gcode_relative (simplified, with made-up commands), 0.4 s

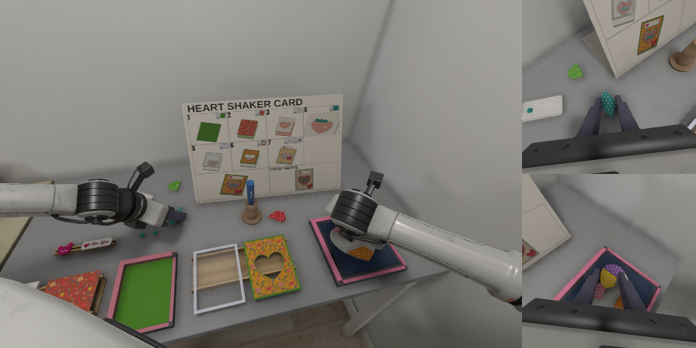R 552 -90 33, 52 -24 -82, -42 -91 0, 43. L 416 403 17, 53 0 -85, 1 -100 0, 33. Base. Head 22 44. Camera 146 30 553, 67 27 -69, 37 -93 0

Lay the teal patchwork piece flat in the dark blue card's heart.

T1 G91 G1 X0.5 Y6.3 Z38.4 A0.0 B0.0 C3.7 S43.5
T2 G91 G1 X-1.4 Y-17.1 Z36.9 A0.0 B0.1 C1.5 S31.7
